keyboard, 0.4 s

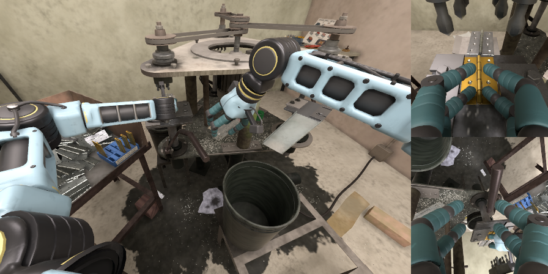R 46 274 368, -35 89 29, -89 -21 -41, 39, tips 19 -28 131, 19 28 131, -19 28 131, -19 -28 131. L -174 353 632, -21 44 87, 97 0 23, 8, tips 18 12 131, 19 -12 131, -19 -12 131, -19 12 131. Base. Head 29 40. Camera 572, 0 65 76, 100 0 0

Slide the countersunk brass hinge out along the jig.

L> a2 f2 w12
